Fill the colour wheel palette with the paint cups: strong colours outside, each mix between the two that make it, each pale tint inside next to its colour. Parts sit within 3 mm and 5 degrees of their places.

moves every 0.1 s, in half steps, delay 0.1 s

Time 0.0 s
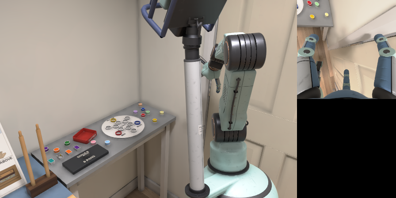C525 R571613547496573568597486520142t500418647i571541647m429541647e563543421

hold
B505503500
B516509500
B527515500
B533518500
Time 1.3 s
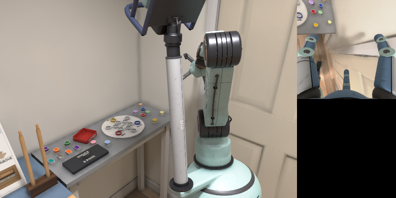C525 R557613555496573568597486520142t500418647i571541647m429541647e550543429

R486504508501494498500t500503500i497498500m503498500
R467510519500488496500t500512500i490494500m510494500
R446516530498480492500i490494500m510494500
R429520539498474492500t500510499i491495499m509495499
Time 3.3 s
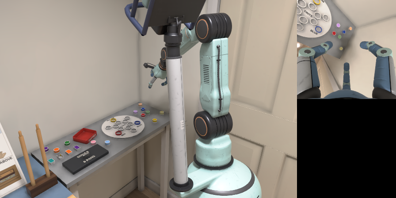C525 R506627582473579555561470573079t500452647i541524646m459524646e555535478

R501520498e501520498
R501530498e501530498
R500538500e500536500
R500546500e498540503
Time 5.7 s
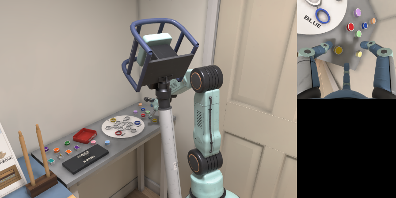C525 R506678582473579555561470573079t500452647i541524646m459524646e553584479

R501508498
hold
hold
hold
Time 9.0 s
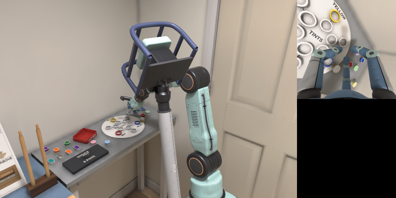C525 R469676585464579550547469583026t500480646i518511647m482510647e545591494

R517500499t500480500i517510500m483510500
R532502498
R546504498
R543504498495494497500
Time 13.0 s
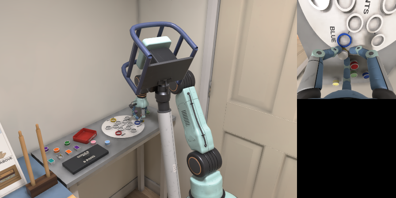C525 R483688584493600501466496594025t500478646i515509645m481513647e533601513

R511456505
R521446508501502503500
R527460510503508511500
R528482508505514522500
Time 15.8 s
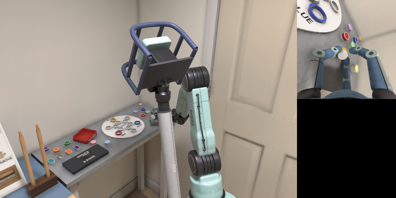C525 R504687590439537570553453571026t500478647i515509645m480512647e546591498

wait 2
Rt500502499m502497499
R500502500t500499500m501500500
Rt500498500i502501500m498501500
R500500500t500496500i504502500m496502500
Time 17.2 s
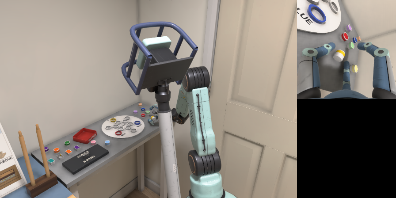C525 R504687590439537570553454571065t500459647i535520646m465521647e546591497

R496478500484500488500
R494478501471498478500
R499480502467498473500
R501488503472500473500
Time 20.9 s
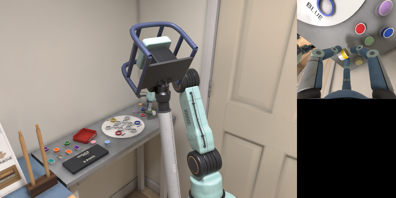C525 R503680593497600504536497593028t500477646i517510645m480512646e538599513

R504500500527500521500
R504500500527498521500
R506500501527498521500
R507500500527500521500
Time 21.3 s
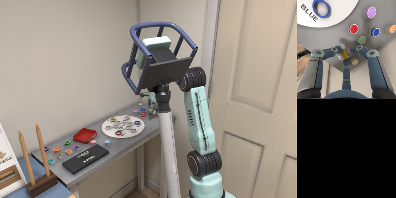C525 R503680593481595523537485592028t500477646i517510645m480512646e543594503

R506500499525500520500
R504502500526498523500
R503508499526498523500
R504512498527500521500
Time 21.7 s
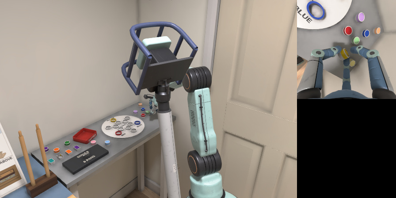C525 R504680594465584541540474588028t500477646i517510645m480512646e547590493

R505512496523500519500
R505512496522500518500
R502514497523500519500
R502514497523498519500
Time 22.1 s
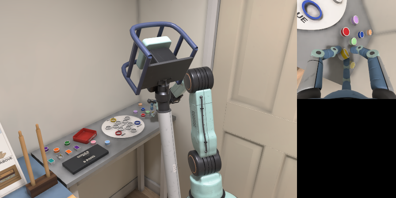C525 R505683593454570555545465582028t500477646i517510645m480512646e548589489

R504512498523498519500
R504512500525500520500
R504514498529500522500
R506516499529500522500
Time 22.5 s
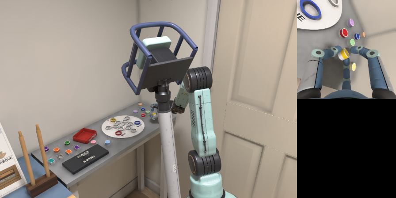C525 R505685593445552565550458576028t500477646i517510645m480512646e547590491

R506514501523502516500
R503512502
R500508500503500502500
R498506499
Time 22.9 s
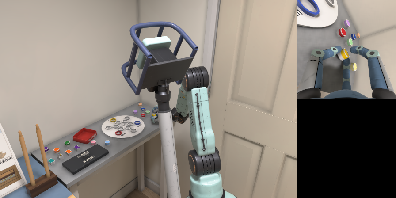C525 R506688593441538571555454570028t500477646i517510645m480512646e546592499

R498504499
R500502500
R500500500
hold
hold
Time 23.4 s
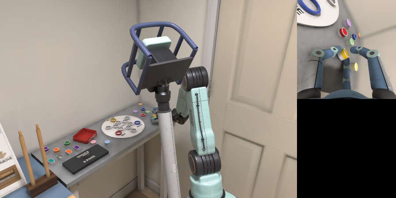C525 R506689593441538571555454570028t500477646i517510645m480512646e546592500

R500500500t500502499m501498499
R500502500t500501500m500499500
Rt500498500i502501500m498501500
R500500500t500496500i504502500m497502500
Rt500490500i510505501m492505500
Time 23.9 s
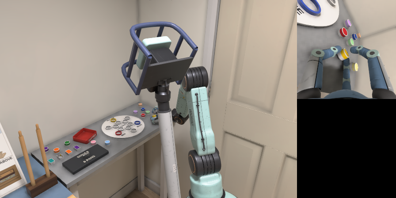C525 R506689593441538571555454570030t500476647i517510645m479512646e546592501

Rt500484500i516509501m487508500
Ri514508501
R500498500
R500496500t500498500
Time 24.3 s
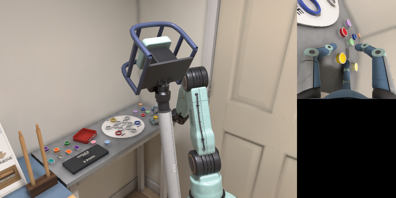C525 R506689593441538571555454570059t500461647i531518646m468519647e546592501

R500492500i502501500
R500484500
R501478498498500499500
R500474496489498491500
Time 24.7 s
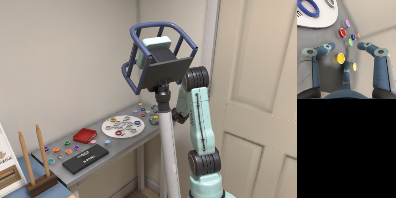C525 R506687593441538571555454570065t500459646i535520646m465521646e546592499

R500474496480498483500
R503482495475500480500
R503490495473500479500
R504496498473500476500
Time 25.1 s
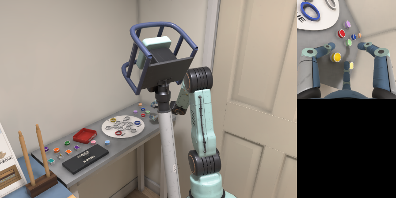C525 R506682592445552565550458576065t500459646i535520646m465521646e548589489

R504502498474502477500
R504504498473502479500
R503506495475500480500
R506506499483500485500
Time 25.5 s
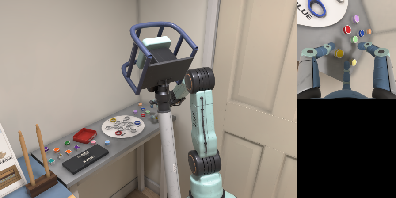C525 R507682591455572553544466583065t500459647i535520646m465521646e548589487

hold
R501502498
hold
hold
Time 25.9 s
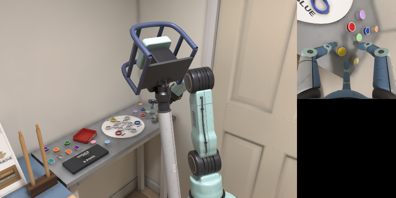C525 R508683590460578548541469586065t500459647i535520646m465521646e548589488

hold
R496516507t500512500i490494500m510494500
R493528512
R494528510t500512500i490494500m510494500
R498518503t500511500i490494500m510494500
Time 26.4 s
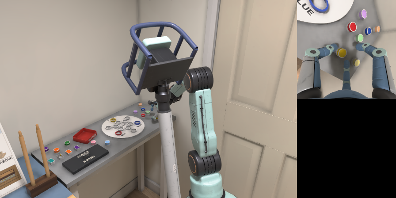C525 R507686592460578548541469586049t500468647i529516646m471517647e547590491

R500508500t500503499i497499499m503498499
R500502500t500504499i496498499m505497499
Rt500501500i499500500m501499500
Rt500504499i496498499m504497499
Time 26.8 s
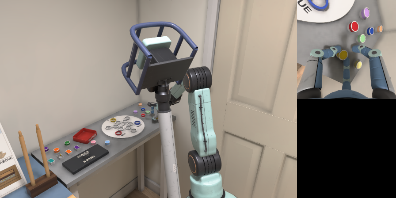C525 R507689592460578548541469586033t500476646i521512646m478513646e547590493

hold
R500498500t500503499
R500488500
R496472500
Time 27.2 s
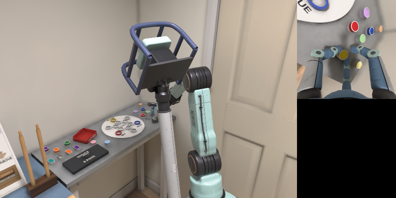C525 R507689592460578548541469586029t500477646i518511645m480512646e547590493

R482454498
R462446497500498500500
R433454494500496500500
R411468492500496500500
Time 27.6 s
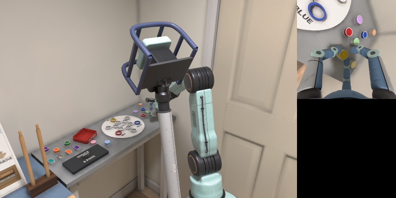C525 R502680592460578547541469586029t500477646i518510645m480513646e548589489

R398484491500496500500
R396494490499496502500
R394500489499496502500
R391500489499496502500
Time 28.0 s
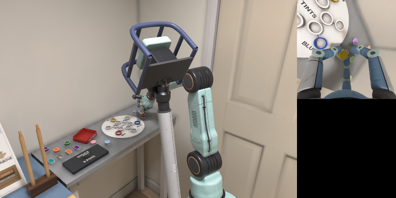C525 R482676590459579546538469587029t500477646i518510645m480513646e547590493

R395500491501494503500
R396500490
R400502490500496500500
R405506491500494500500
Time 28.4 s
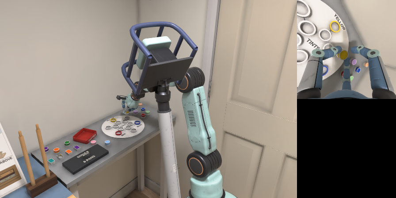C525 R458676588457578545535469588029t500477646i518510645m480513646e540593500

R427512493
R449514495501496503500
R472514497
R487516499
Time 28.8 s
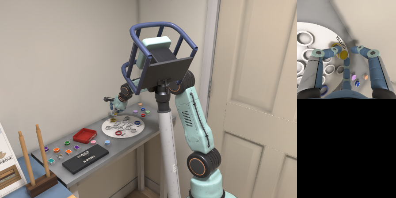C525 R442678586456579544533469589029t500477646i518510645m480513646e531598506

R496512500
R500508500
hold
hold
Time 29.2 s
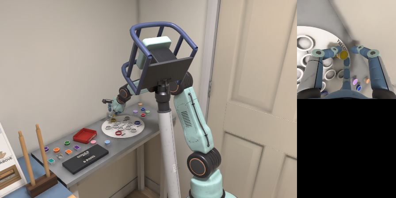C525 R440680586455578543532469589029t500477646i518510645m480513646e530599507

hold
R502508501
R503516499
R501520498
R500518500
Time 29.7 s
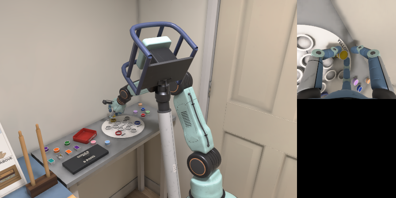C525 R440682586455578543532469589029t500477646i518510645m480513646e529599507

R500516500
R500514500
R500508500
R500506500
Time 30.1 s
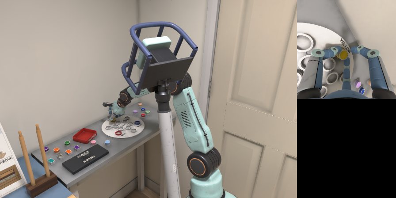C525 R440686586455578543532469589028t500477646i518510645m480513646e528600508

hold
hold
R500500500m501496499
hold
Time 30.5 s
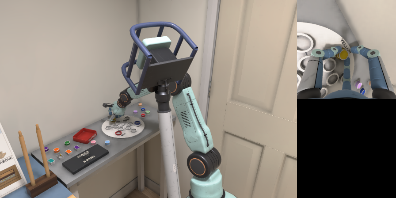C525 R440687586455578543532469589028t500477646i518510645m481513646e528600508

hold
hold
hold
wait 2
R500502500
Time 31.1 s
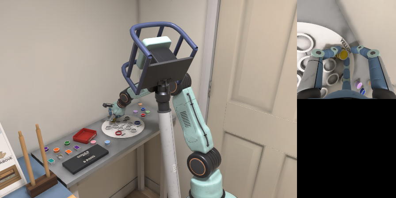C525 R440687586455578543532469589028t500477646i518510645m480512646e528600508

Rt500501500m501499500
Rt500499500i501500500m499500500
R500498500t500497500i503502500m497502500
R500496500t500495500i505503500m496502500
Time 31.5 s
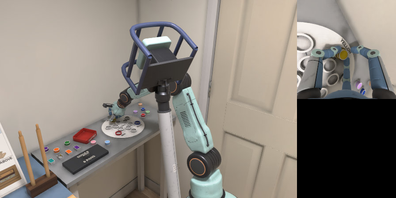C525 R440687586455578543532469589029t500477646i518510645m479513646e528600508

R500490500t500484500i514508501m487507500
R498478496t500479500i520511501m482510500
R491466488t500483500i517510501
R473464467500496500500i511506501m491505500
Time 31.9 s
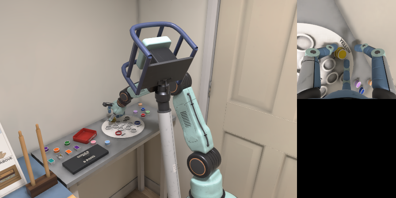C525 R440685586455578543532469589050t500465647i527516645m472517647e529599507

R456468445500492500500m496502500
R444480428500488500500
R437490419501486503500
R435498415501484503500
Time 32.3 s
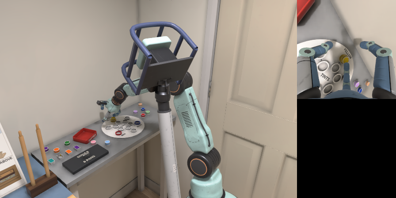C525 R432678575453578541528469591078t500453647i541523647m460524646e529598504

R433502414501484503500
R433502414499484502500
R433500414499484502500
R435500415501484503500
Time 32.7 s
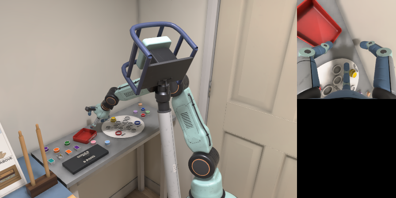C525 R417678556447577536517468593078t500453647i541523647m459524646e525598501

R433500414501484503500
R435500415501484503500
R435500415501484503500
R435502415501484503500
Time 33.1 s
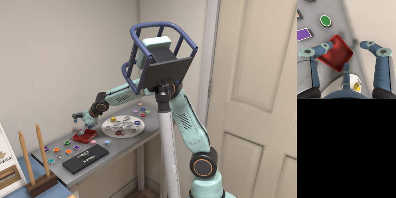C525 R403677537443576530507468594078t500453647i541523647m459524646e518600499

R434500417501484503500
R436502418501484503500
R441504421501484503500
R452504437501486503500
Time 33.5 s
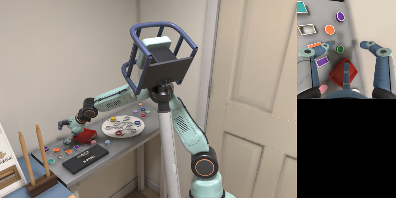C525 R388678519439575524496467594078t500453647i541523647m459524646e509604495

R466506456499488502500
R479508473500492500500
R488508485500496500500
R494508494
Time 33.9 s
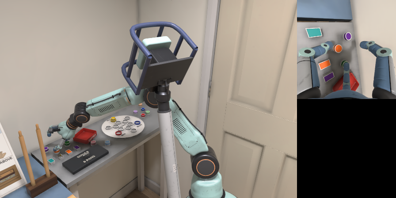C525 R381679508436575519489467594078t500453647i541523647m459524646e504608492

R499508497
hold
hold
hold
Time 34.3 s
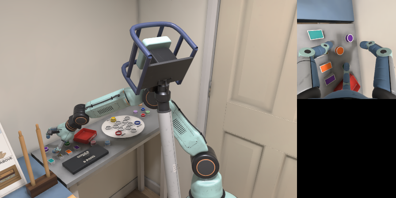C525 R380680507436575518488467594078t500453647i541523647m459524646e503608492

R493514503t500512500i490494500m510494500
R490526505
R488534504t500512500i489494500m510494500
R491530504t500512500i489494500m510494500
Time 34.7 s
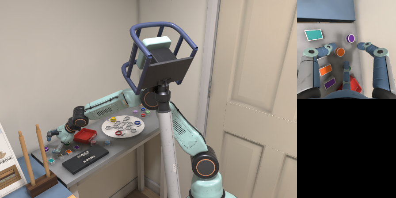C525 R378683507436575518488467594062t500462647i534520647m466520647e501610493

R494522501t500512500i489494500m510494500
R497516501t500511500i489494500m510494500
Rt500505500i495497500m505497500
Rt500503500i496498500m505497500
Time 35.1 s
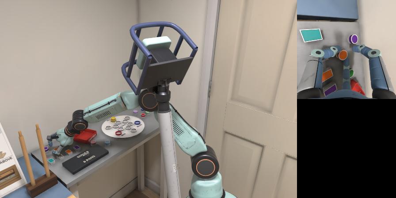C525 R377689508436575518488467594032t500477647i521512647m478513647e499612493

Rt500503498i497498498m503498498
Ri496498498m504497498
Rt500505498i496497498m504496498
R500498500i497498499
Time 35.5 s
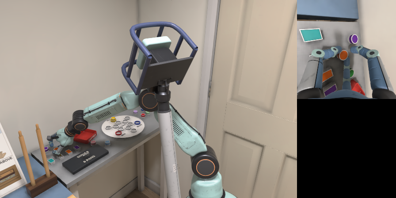C525 R377689508436575518488467594028t500478646i517510646m480513646e499612493

R502486501
R503472502
R516454512500504500500
R530444528500508500500
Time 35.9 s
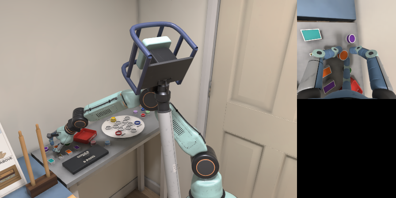C525 R378684508436575519488467594026t500479646i515508645m480513647e500611493

R551452548500512500500
R567470563500516500500
R575486572500516500500
R579496574500516500500
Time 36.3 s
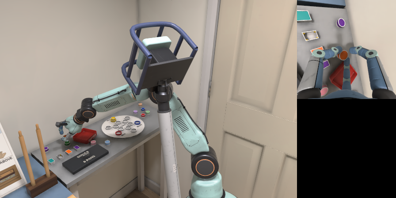C525 R390676520438574525498467594026t500479646i515508645m480513647e510604495

R579500574500516500500
R579502574501516498500
R575500572501516498500
R579500574501516498500
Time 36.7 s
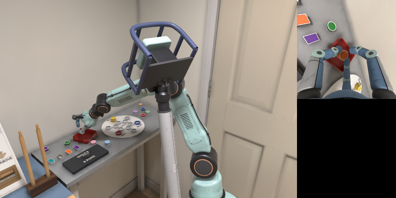C525 R407676536441574532509467594026t500479646i515508645m480513647e522598497

R577500573498516499500
R579502574498518499500
R575502572501518498500
R569506566501516498500
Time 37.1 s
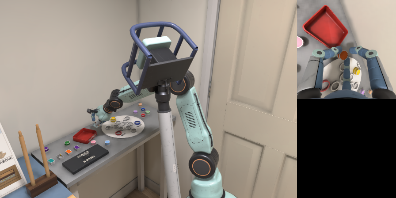C525 R424676553445574538520467592025t500479646i515508645m480513647e531595498

R555510552501514498500
R538514538500512500500
R523516524500508500500t500503500m504494498
R512514512501504498500
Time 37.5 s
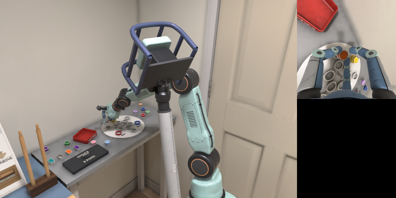C525 R435678563449574543529467590026t500479646i515508645m480513647e535594498

R502512504
R500508500
hold
hold
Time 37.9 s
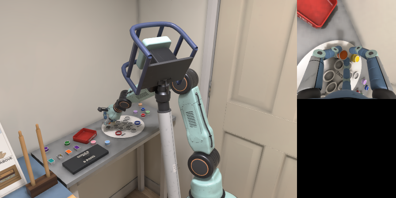C525 R436681564450575544530467590026t500478647i515508645m480512647e535594499

hold
R498506499
R498514499
R498520499
R499520497
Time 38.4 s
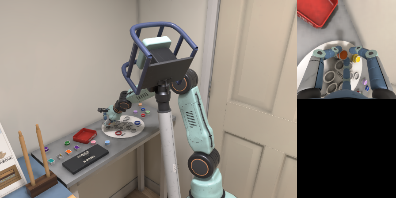C525 R435682564450575544530467590026t500478647i515508645m480512647e534594499

R499516497
R500512500
R502510501
R500506500
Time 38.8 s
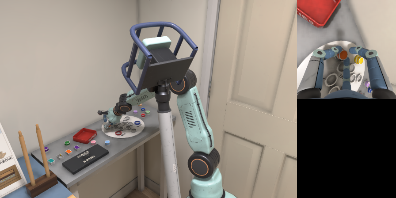C525 R435686564450575544530467590026t500478647i515508645m480512647e533595500

R500502500
hold
hold
R500502500t500502499m502498499
Rt500499500m501500500
